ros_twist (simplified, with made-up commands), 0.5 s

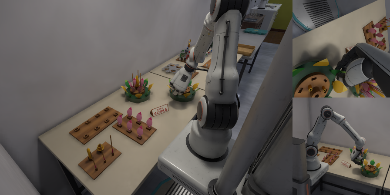R 414 -353 90, 51 -36 -78, -13 86 -49, 0, tips 21 55 176, 33 75 178, 9 74 178, -14 61 79, -31 59 72. Base. Camera -41 508 698, 53 -62 -57, -76 -65 -1

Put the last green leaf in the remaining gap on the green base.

twist: {linear: {x: -0.001, y: 0.000, z: -0.020}, angular: {x: 0.00, y: 0.00, z: 0.00}}
gripper: {position: 0.000}
thumb: {thumb_x: 0.000, thumb_y: 0.000, thumb_z: 0.000}
index: {index_x: 0.000, index_y: 0.000, index_z: 0.000}
middle: {middle_x: 0.000, middle_y: 0.000, middle_z: 0.000}
ring: {ring_x: 0.000, ring_y: 0.000, ring_z: 0.000}
little: {little_x: 0.000, little_y: 0.000, little_z: 0.000}
cmd_vel: {linear: {x: 0.000, y: 0.000}, angular: {z: 0.000}}
